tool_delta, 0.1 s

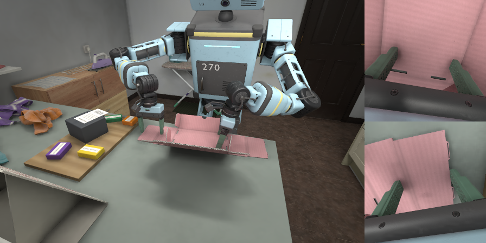R -137 438 695, 2 100 -9, -97 4 23, 81. L 152 439 628, -20 98 5, 23 0 97, 89. Base. Camera 1305, 0 49 87, 100 1 0

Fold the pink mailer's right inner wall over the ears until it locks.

R502490488505500499499 L498500517500501500499 B500500500
